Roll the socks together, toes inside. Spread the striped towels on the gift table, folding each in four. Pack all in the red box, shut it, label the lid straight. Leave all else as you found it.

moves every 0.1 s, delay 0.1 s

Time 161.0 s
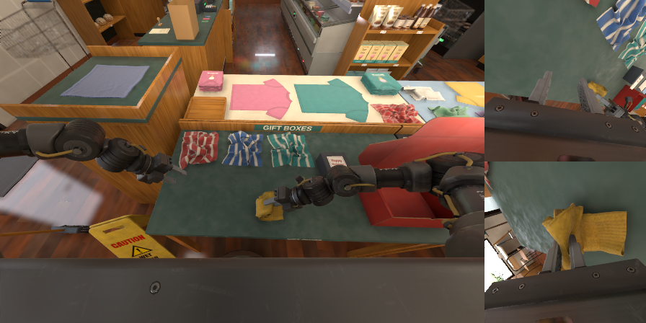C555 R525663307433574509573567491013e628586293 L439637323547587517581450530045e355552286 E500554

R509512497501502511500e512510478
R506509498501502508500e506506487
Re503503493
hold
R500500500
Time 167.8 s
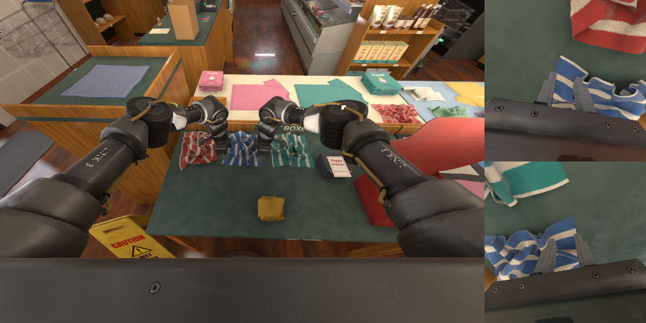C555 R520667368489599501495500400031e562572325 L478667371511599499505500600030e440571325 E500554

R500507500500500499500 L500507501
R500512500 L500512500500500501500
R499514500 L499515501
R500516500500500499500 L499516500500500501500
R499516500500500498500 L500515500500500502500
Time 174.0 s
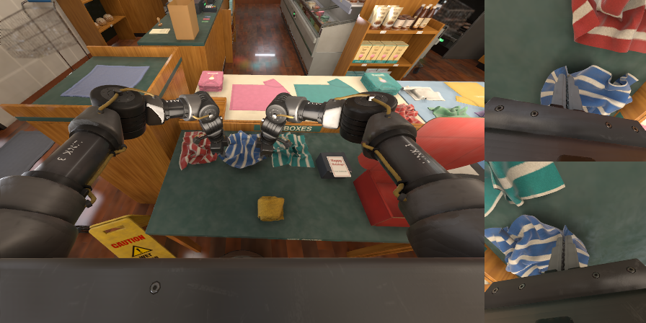C555 R522659365489599509495508400002e576566325 L476659368512599507505492600002e424563326 E500554

R502464492503500501500 L496464492503501498500
R502464492503500501500 L496464491503501499500
R502464492503500501500 L496463492503500499500
R500464493503499501500 L496464492502500499500
R501464493503500501500e512476498 L496464492502500498500
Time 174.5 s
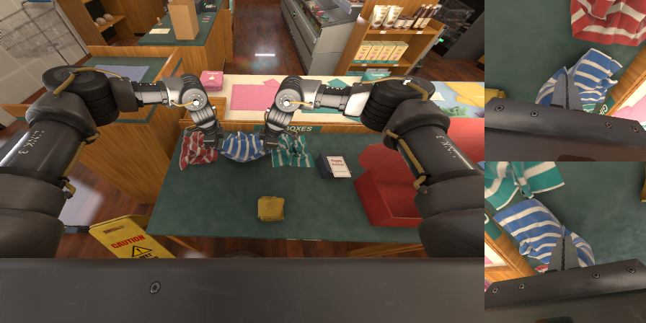C555 R523639361486598515496515401002e584556325 L473639364515598514505485599002e413552325 E500554

R500464492502500502500e509467497 L495465492502500498500
R500464492502500501500e508466496 L495464492503500498500e485475494
R500463492503499501500e506471496 L495464492503500499500
R499465492503499501500e505470495 L494464492503500499500
R499465492503500501500e502466494 L493465492503501499500
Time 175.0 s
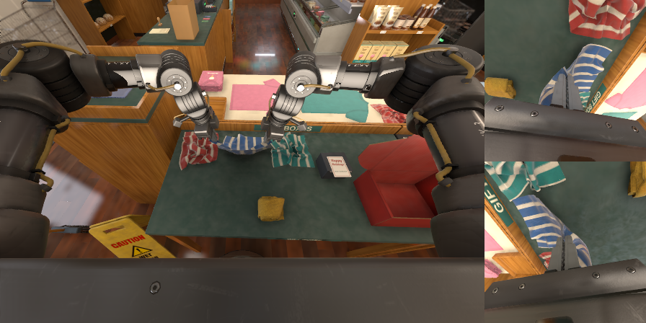C555 R523621357484597520496520402002e589542323 L471621360518597519504480598002e405540322 E500554

R497465492503500500500e500467494 L493465492503501500500
R494464492503500500500e498467493 L492465492503500500500
R492464492503500500500e494464492 L491464493503500500500e490468488
R492465492503500500500e493465491 L490465492503500500500e489467486
R491465492503500500500e492469491 L489464492503500500500
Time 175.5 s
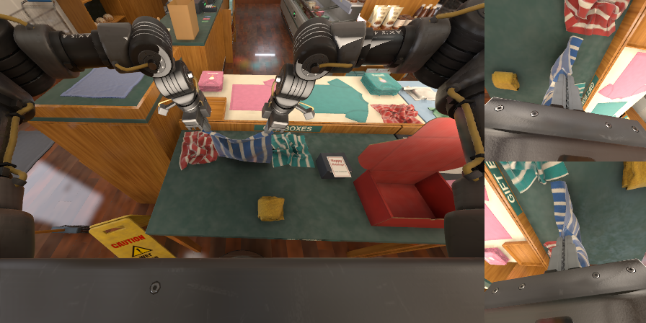C555 R521603353484595526496525403002e589525320 L467604356518595524505475597002e399528317 E500554

R489465492503500500500e490467489 L489465492503500500500e488475485
R488466493503500500500e488466488 L489466493503500500500e489470482
R490473494502500499500 L491473494e492473484
R493481495502500500500 L494481495501500500500
R497490498501500500500 L497490498501500500500
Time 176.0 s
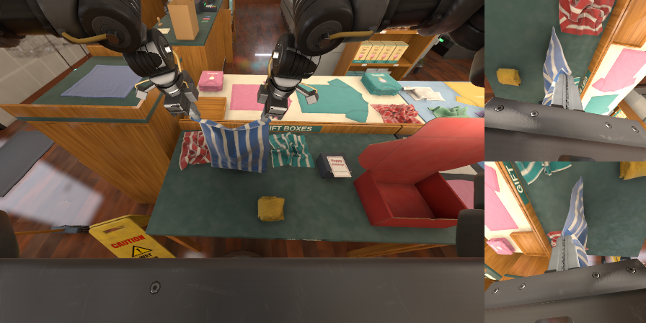C555 R516587350484594530496530405002e585509315 L462587352519594529505470595002e394513309 E500554

hold
hold
hold
hold
hold
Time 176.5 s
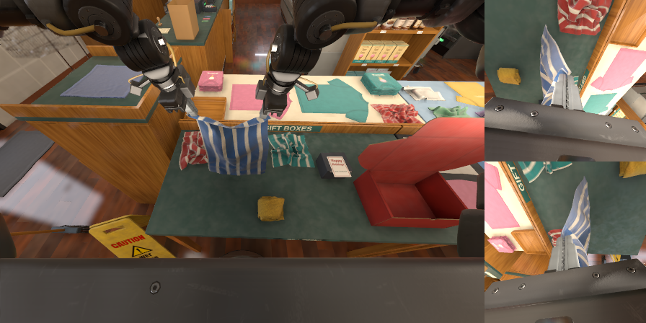C556 R515585349484594531496531405002e584508314 L461584352519594530505469595002e392512307 E500554

hold
hold
R500500500
hold
hold
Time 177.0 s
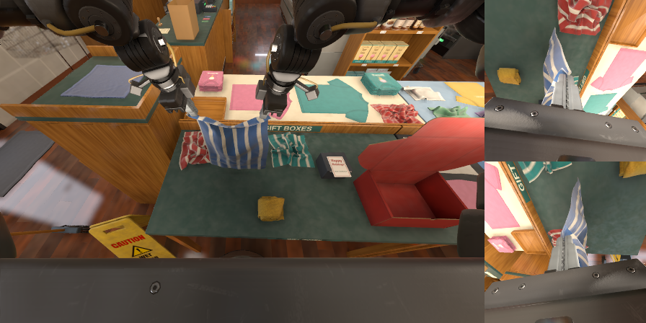C555 R515584349484594531496531405002e584508314 L461584352519594530505469595002e393512308 E500554

hold
hold
hold
hold
hold
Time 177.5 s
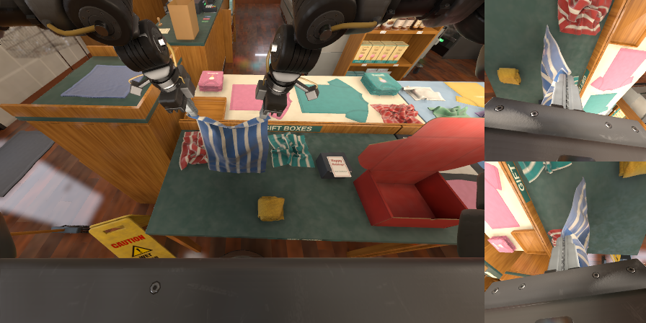C555 R515584349484594531496531405002e584508314 L461584352519594530505469595002e393512308 E500554

hold
hold
hold
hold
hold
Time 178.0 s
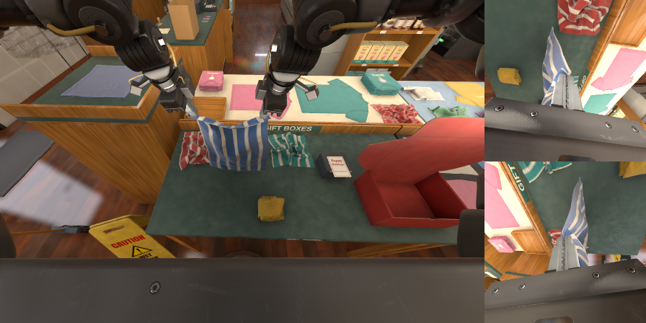C555 R515584349484594531496531405002e584508314 L461584352519594530505469595002e393512308 E500554

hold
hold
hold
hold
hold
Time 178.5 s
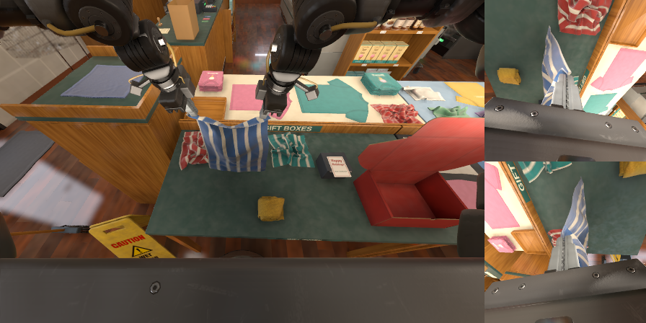C555 R515584349484594531496531405002e584508314 L461584352519594530505469595002e393512308 E500554

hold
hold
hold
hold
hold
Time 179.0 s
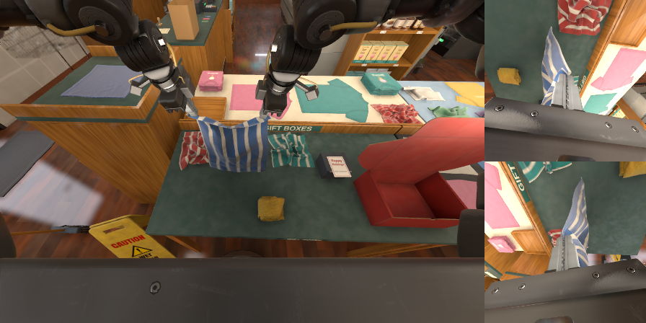C555 R515584349484594531496531405002e584508314 L461584352519594530505469595002e393512308 E500554

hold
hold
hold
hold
R499502502499500500500 L498502501499500500500
R498505504497500500500 L495505503497500500500
